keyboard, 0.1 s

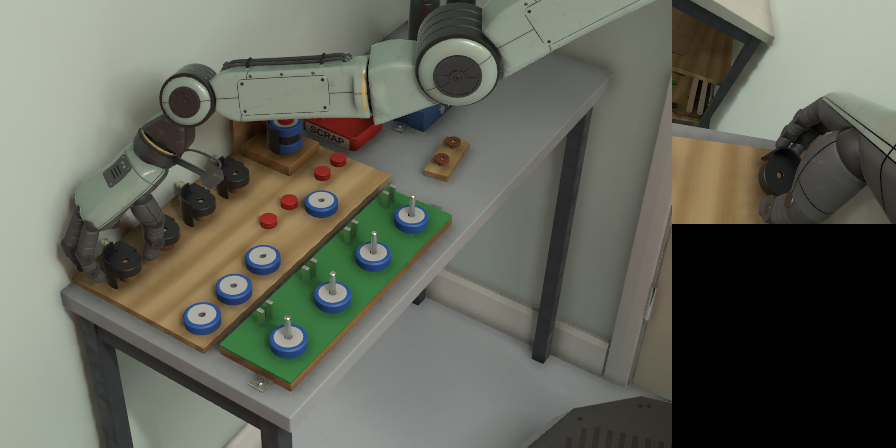R -295 1024 1143, -3 100 7, -91 0 -42, 58, tips 19 18 148, 31 94 150, 9 95 150, -13 49 80. Base. Camera 1071, 0 64 77, 100 0 0

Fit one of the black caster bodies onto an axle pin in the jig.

> f1 x10
